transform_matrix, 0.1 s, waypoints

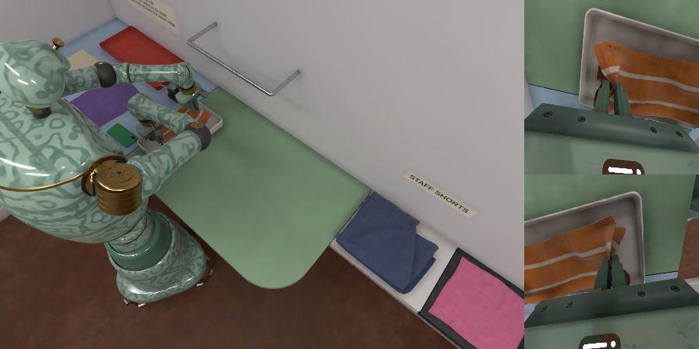R 327 103 84, 4 -1 -100, -100 1 -4, 4. L 535 111 88, 5 0 -100, -100 0 -5, 10. Base. Camera 11 -737 1129, 38 33 -86, 65 -76 -1
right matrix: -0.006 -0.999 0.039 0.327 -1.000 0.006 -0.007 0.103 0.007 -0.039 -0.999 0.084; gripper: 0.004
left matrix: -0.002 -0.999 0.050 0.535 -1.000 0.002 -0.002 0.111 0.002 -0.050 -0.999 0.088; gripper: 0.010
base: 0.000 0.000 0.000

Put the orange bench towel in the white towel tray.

right matrix: -0.008 -0.998 0.059 0.326 -1.000 0.008 -0.007 0.103 0.007 -0.059 -0.998 0.075; gripper: 0.006
left matrix: -0.002 -0.998 0.070 0.537 -1.000 0.001 -0.003 0.111 0.003 -0.070 -0.998 0.078; gripper: 0.006
